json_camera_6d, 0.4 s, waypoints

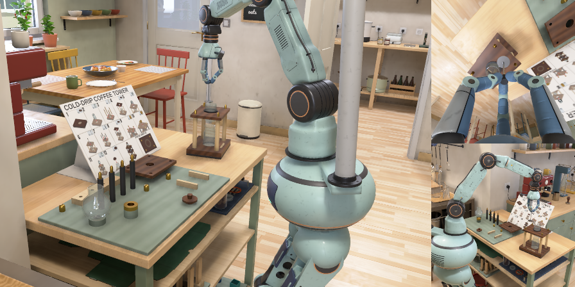R -25 -253 1733, -4 95 32, -100 -5 2, 7, tips 0 -10 145, 12 7 145, -9 6 146. Base. Camera 657, 4 -94 -33
{"arm": {"position": [-0.025, -0.253, 1.733], "rotation": [-0.029, 0.322, -0.946, -0.999, -0.045, 0.016], "gripper": 0.007, "thumb": [0.000, -0.010, 0.145], "index": [0.012, 0.007, 0.145], "middle": [-0.009, 0.006, 0.146]}, "base": [0.000, 0.000, 0.000]}

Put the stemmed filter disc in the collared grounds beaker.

{"arm": {"position": [-0.015, -0.268, 1.787], "rotation": [-0.142, 0.324, -0.935, -0.989, -0.080, 0.123], "gripper": 0.021, "thumb": [0.000, 0.014, 0.130], "index": [-0.018, -0.010, 0.121], "middle": [0.020, -0.011, 0.119]}, "base": [0.000, 0.000, 0.000]}
